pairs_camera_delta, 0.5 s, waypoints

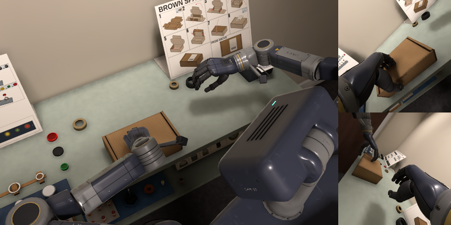R 115 -86 1150, -55 60 58, -80 -20 -56, 29, tips 15 24 124, 21 69 125, 4 69 125, -13 69 122, -27 71 109. L -80 119 1066, -3 53 85, 33 81 -49, 66, tips 15 -7 125, 21 -87 125, 4 -89 125, -13 -87 122, -27 -89 109. Base. Camera 1758, -2 -65 -76

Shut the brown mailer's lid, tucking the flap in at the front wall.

R: position x=+119 y=-38 z=+34 rotation rx=+0.7 ry=+5.4 rz=+17.2 grip=+1 thumb thumb_x=+0 thumb_y=+0 thumb_z=+0 index index_x=+0 index_y=+0 index_z=+0 middle middle_x=+0 middle_y=+0 middle_z=+0 ring ring_x=+0 ring_y=-1 ring_z=+0 little little_x=+0 little_y=-1 little_z=+0 | L: position x=+1 y=+2 z=+3 rotation rx=-0.6 ry=+0.4 rz=-0.2 thumb thumb_x=+0 thumb_y=-1 thumb_z=+0 index index_x=+0 index_y=+0 index_z=+1 middle middle_x=+1 middle_y=+2 middle_z=+1 ring ring_x=+0 ring_y=-1 ring_z=+0 little little_x=+0 little_y=+0 little_z=+0 | base forward=+0 left=+0 turn_left=+0.0
